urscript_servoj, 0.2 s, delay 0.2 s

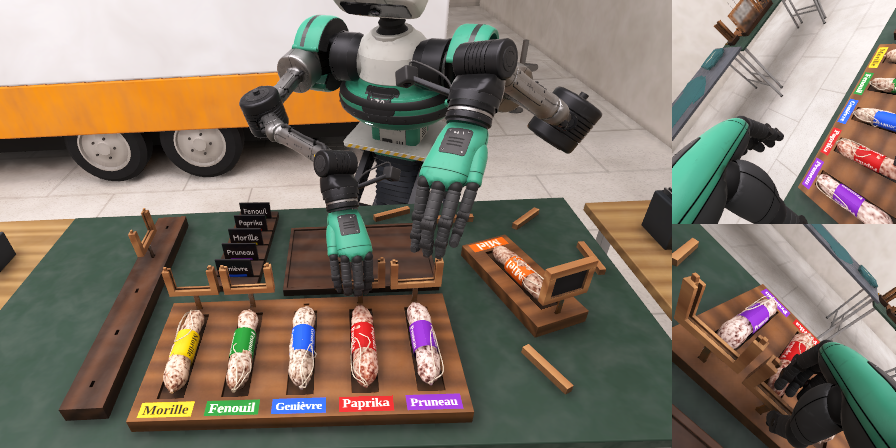R joints 86 1 -82 67 57 -57 30, 581 173 904, 4 3 -100, 77 64 5, 24, tips 15 27 124, 21 66 126, 4 66 125, -13 67 122, -27 69 110. L joints 90 50 -50 81 63 -88 22, 627 319 1110, 0 0 -100, -100 0 0, 96, tips 15 12 123, 21 -106 124, 4 -106 125, -13 -107 122, -28 -104 102. Torso joints 229. Base. Camera 1148 475 1485, -70 -43 -57, -49 87 -5
servoj([1.5033, 0.0122, -1.4362, 1.1610, 0.9968, -0.9872, 0.5284]) # right
rq_move(191) # right
set_thumb([0.015, 0.027, 0.124]) # right
set_index([0.021, 0.066, 0.126]) # right
set_middle([0.004, 0.066, 0.125]) # right
set_ring([-0.013, 0.067, 0.122]) # right
set_little([-0.027, 0.069, 0.110]) # right
servoj([1.5636, 0.8743, -0.8655, 1.4204, 1.0953, -1.5348, 0.3777]) # left
rq_move(0) # left
set_thumb([0.015, 0.012, 0.123]) # left
set_index([0.021, -0.106, 0.124]) # left
set_middle([0.004, -0.106, 0.125]) # left
set_ring([-0.013, -0.107, 0.122]) # left
set_little([-0.028, -0.104, 0.102]) # left
set_torso([0.229])
set_base([0.000, 0.000, 0.0000])

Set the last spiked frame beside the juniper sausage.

servoj([1.6191, 0.0452, -1.3652, 1.2244, 1.0597, -1.1223, 0.5590]) # right
rq_move(170) # right
set_thumb([0.015, 0.022, 0.124]) # right
set_index([0.021, 0.071, 0.125]) # right
set_middle([0.004, 0.071, 0.125]) # right
set_ring([-0.013, 0.072, 0.122]) # right
set_little([-0.027, 0.074, 0.110]) # right
servoj([1.5636, 0.8730, -0.8662, 1.4196, 1.0945, -1.5347, 0.3780]) # left
set_base([0.000, 0.000, 0.0001])
